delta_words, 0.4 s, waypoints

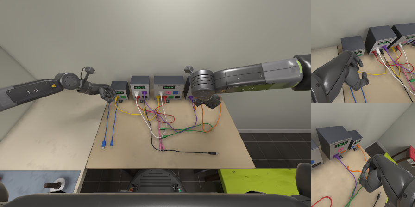R 224 437 331, -8 99 8, 93 5 36, 0, tips 17 39 107, 19 52 108, 6 45 62, -10 43 56, -22 42 51. L -225 472 394, 61 74 -29, -4 -34 -94, 9, tips 18 -30 107, 18 -64 108, 7 -44 75, -10 -40 66, -21 -39 59. Base. Head 0 50. Camera 1383, 0 79 61, 100 0 0

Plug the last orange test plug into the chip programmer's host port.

R right 65 down 17 near 11 ccw 3t502514491i503485490m500500501r500500500l501500500 L right 1 open 1t500500500i500500501m500500500r500500500l501499499 B500500500
